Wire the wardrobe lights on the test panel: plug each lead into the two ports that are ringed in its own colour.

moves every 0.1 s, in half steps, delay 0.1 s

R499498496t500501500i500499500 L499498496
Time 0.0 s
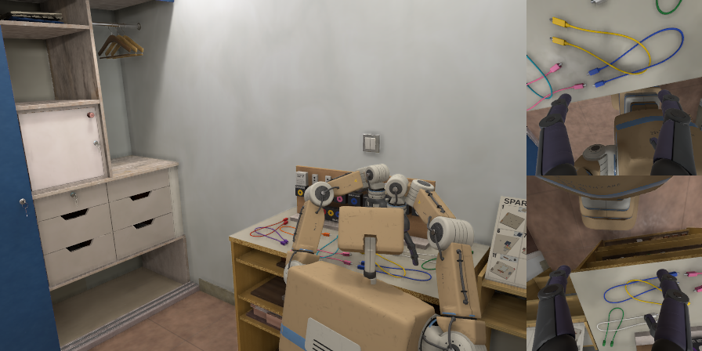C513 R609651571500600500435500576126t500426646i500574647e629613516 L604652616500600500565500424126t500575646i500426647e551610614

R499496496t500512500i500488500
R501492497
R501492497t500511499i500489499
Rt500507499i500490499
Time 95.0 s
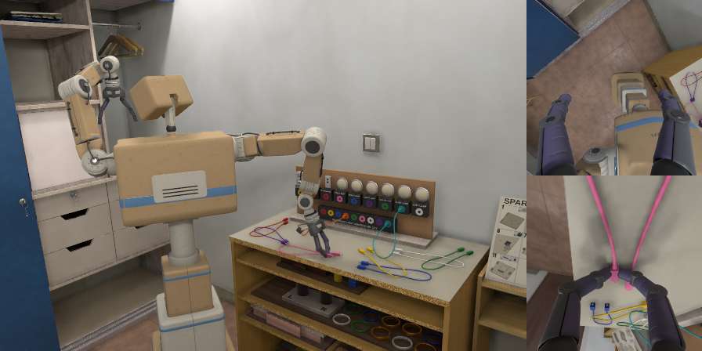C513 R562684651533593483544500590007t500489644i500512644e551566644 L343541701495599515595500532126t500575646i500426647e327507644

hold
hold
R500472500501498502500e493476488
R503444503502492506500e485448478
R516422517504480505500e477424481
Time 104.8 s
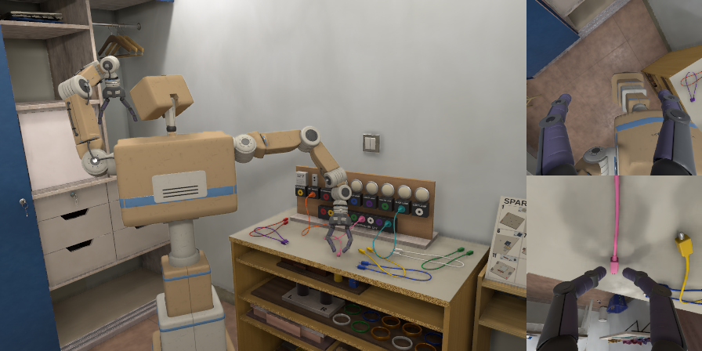C513 R575683653490593463596500473024t500480646i500520647e549572692 L343541701495599515595500532126t500575646i500426647e327507644

R499506498
hold
hold
Rt500505500i500495500
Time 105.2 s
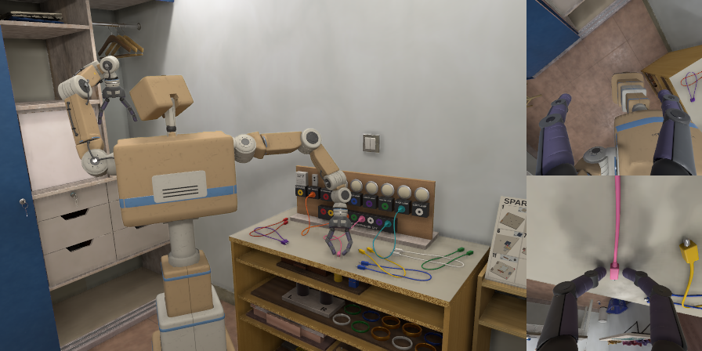C513 R576684653490593464596500473024t500480646i500520647e549572691 L343541701496599515595500532126t500575646i500426647e327507644

hold
Rt500505500i500495500
Rt500505500i500495500
Rt500505500i500495500
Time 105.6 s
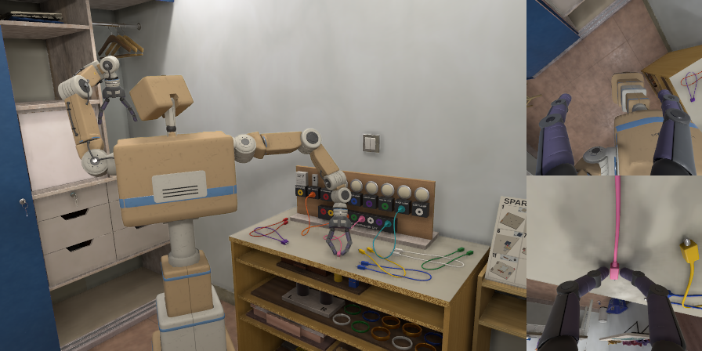C513 R575684653490593464596500473012t500486646i500514647e549572691 L343541701496599515595500532126t500575646i500426647e327507644

R499500498t500505500i500495500
Rt500505498i500493497
Rt500515492i500479489
Rt500524486i500466479
Rt500526484i500463476
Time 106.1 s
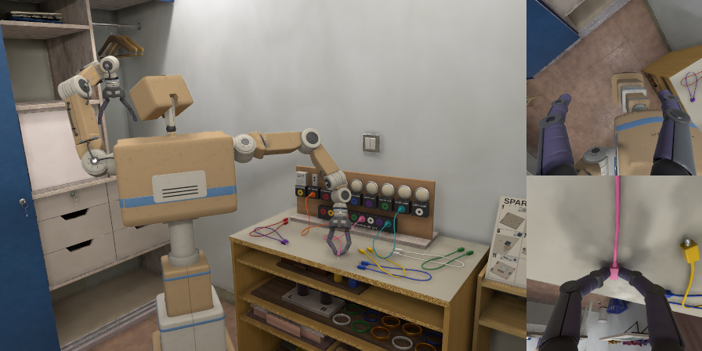C513 R576684653490593464596500473007t500489645i500512646e549573691 L343541701495599515595500532126t500575646i500426647e327507644

Rt500525486
hold
Rt500522488i500466479
Rt500516492i500474486
Rt500510496i500482492
R497480499500502500500
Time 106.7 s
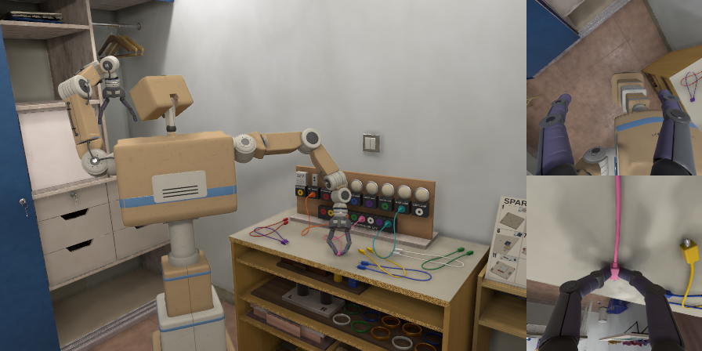C513 R576684653490593464596500473007t500488645i500512646e549572691 L343541701496599515595500532126t500575646i500426647e327507644

R498452501499504498500t500512495i500480491
R498430507496522489500t500512495i500483492
R498426518493554477500t500513494i500481491
R499430530494578468500t500516492i500477488
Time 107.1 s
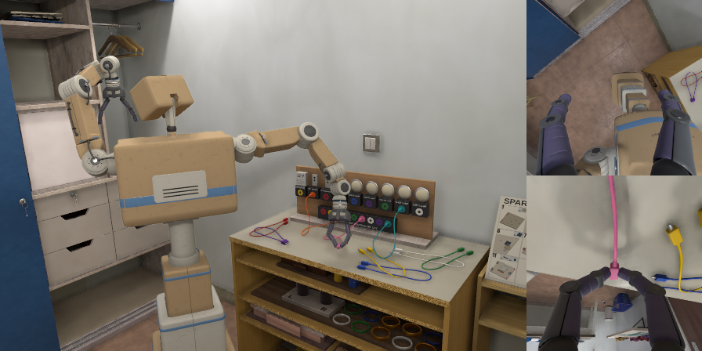C513 R576672656491592463589491456008t500488646i500512646e546563697 L343541701495599515595500532126t500575646i500426647e327507644

R500438539497586465500t500519491i500473486
R501446547501588465500t500521489i500470483
R501454551506588467500t500523488i500467480
R500458554510588470500t500525486i500464477
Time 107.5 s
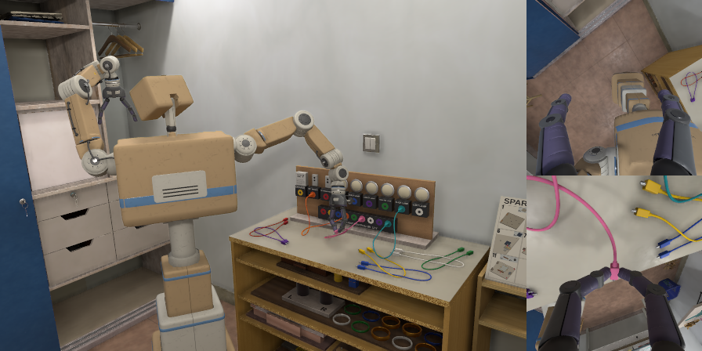C513 R576661666493595469540474412007t500489645i500512646e542551699 L343541701495599515595500532126t500575646i500426647e327507644

R500460554512592471500
R500462554516592474500
R500462554517590478500
R500462554519588482500t500522488i500466480
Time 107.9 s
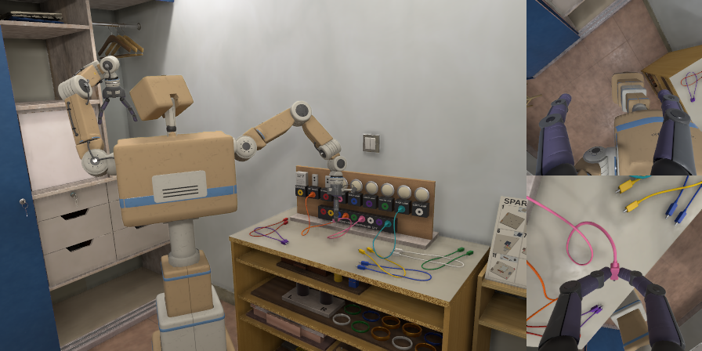C513 R576653679495598483473483405006t500489645i500512646e540540694 L343541701495599515595500532126t500575646i500426647e327507644

R500462554519590484500t500523487i500465478
R500464554523588487500t500525486i500463476e491464467
R500464554524588490500
R501466556526588494500t500522488i500466480
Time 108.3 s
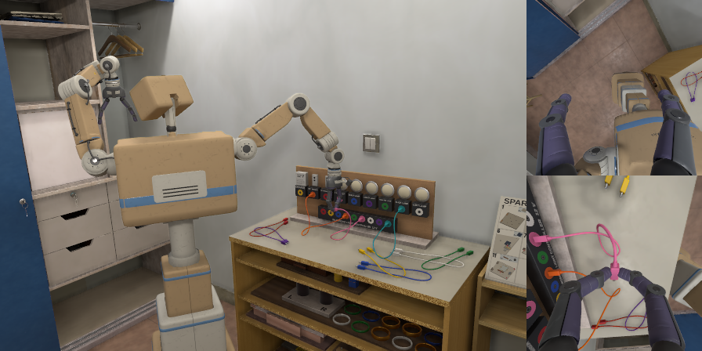C513 R576646691500600501419501441006t500489645i500512646e537532687 L343541701495599515595500532126t500575646i500426647e327507644

R501468556528588495500t500523487i500465478
R501474556530586499500t500525486i500463476
R500478560530586501500
R501490562529586503500
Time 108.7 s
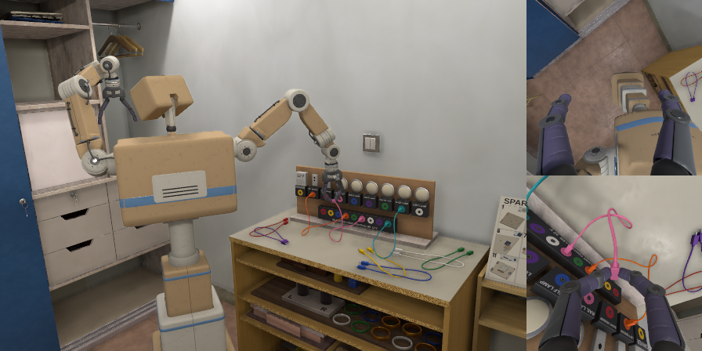C513 R577641705509598519400508503006t500489645i500512646e537527677 L343541701495599515595500532126t500575646i500426647e327507644

R503502568532586505500
R507516562527576504500e518524502
R512528547518556502500e519532516
R511532532510536498500
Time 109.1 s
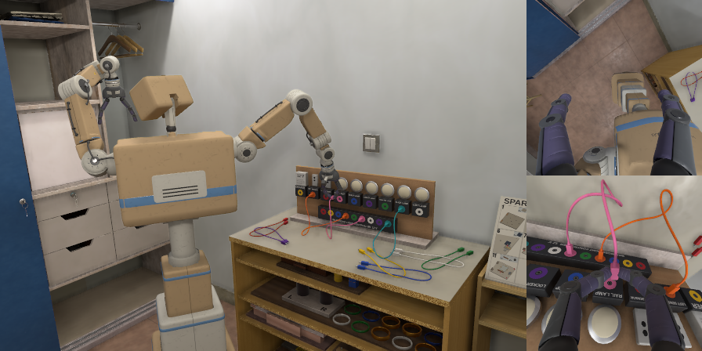C513 R579645719521593530418500558006t500489645i500512646e540532677 L343541701496599515595500532126t500575646i500426647e327507644

R509522516506516498500t500522488i500466479
R504510505t500520490i500469483
R502504499t500514494i500477489
R499502498t500511496i500482492
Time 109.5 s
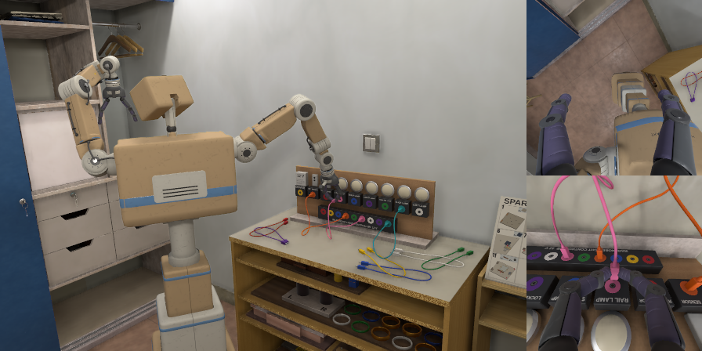C513 R581648721523593530421500561007t500488646i500512646e542535678 L343541701496599515595500532126t500575646i500426647e327507644

hold
Rt500512495
R499496498
hold
hold
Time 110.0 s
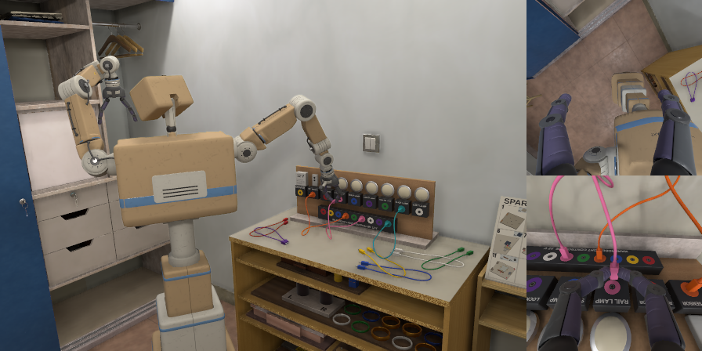C513 R581648721523593530421500561008t500488646i500512646e542536678 L343541701496599515595500532126t500575646i500426647e327507644

hold
hold
R499496496
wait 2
R509496505499502498500
R516496513
R514496514
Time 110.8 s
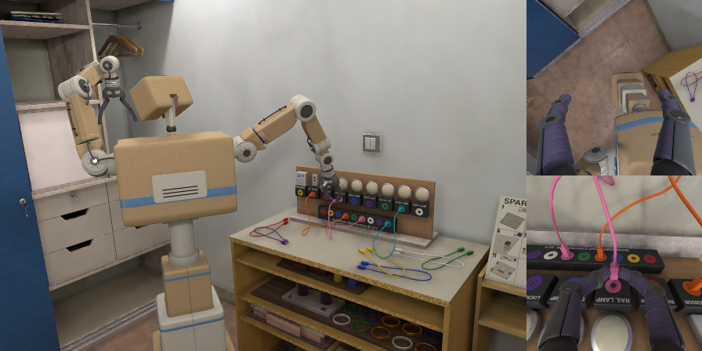C513 R583648723524593530421500562008t500488646i500512646e543536679 L343541701496599515595500532126t500575646i500426647e327507644

R511496511
R507496508
R505496507
R504496505
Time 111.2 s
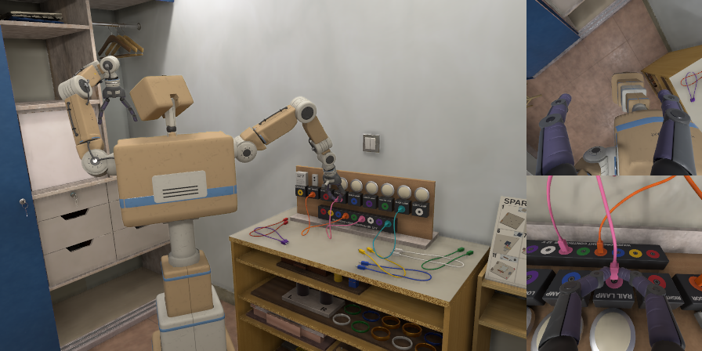C513 R585648725524593530421500562008t500488646i500512646e543538680 L343541701496599515595500532126t500575646i500426647e327507644

R506496504
R506496504
R504498505t500514494i500481491
R505498507t500516492i500477488
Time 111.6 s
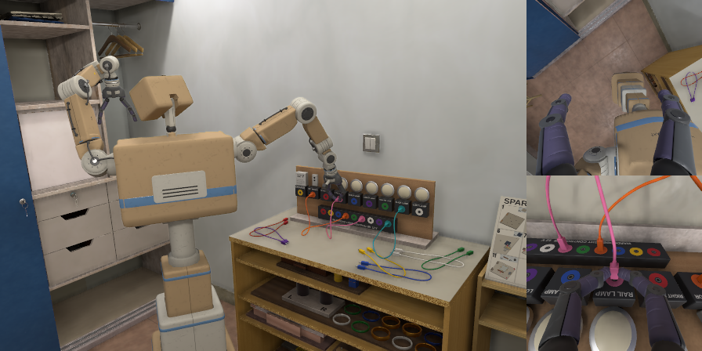C513 R585648726523593529421501562008t500488646i500512646e543538681 L343541701496599515595500532126t500575646i500426647e327507644

R507498508t500519490i500473486
R509498512t500521489i500470483
R510496513t500523487i500467480
R511496513t500525486i500464477
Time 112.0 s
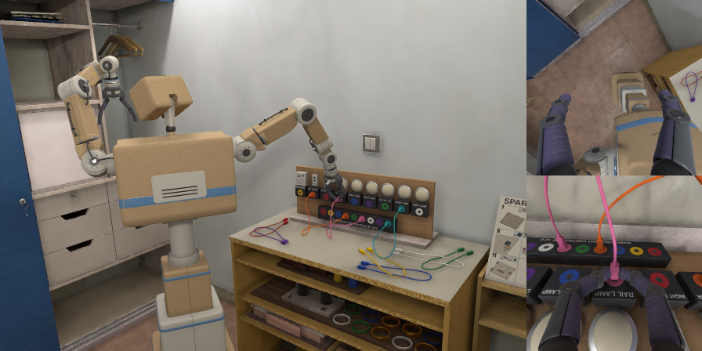C513 R586648727523593529421501562007t500489645i500512646e544539682 L343541701496599515595499532126t500575646i500426647e327507645

hold
hold
hold
R508498510
